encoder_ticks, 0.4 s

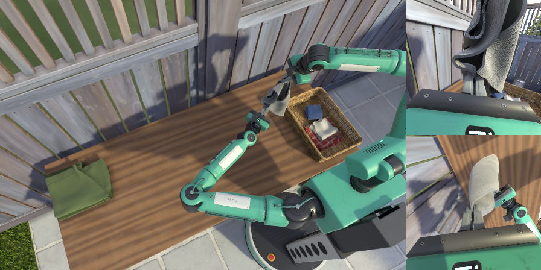R joints 151 11 -119 87 138 -69 159, 549 32 1348, 33 16 -93, -94 18 -30, 4. L joints 83 58 -91 127 144 12 -66, 556 61 1146, 51 -86 3, -86 -51 -7, 3. Torso joints 639. Base. Camera 46 667 2326, 39 -19 -90, -43 -90 1
3769,2176,690,3038,3618,1261,3856,4,2988,2706,1008,3493,3683,2182,1301,3,639,0,0,2048

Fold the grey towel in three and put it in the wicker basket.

3767,2230,700,3080,3589,1249,3718,2,2974,2702,1155,3449,3632,1926,1342,1,639,0,0,2048
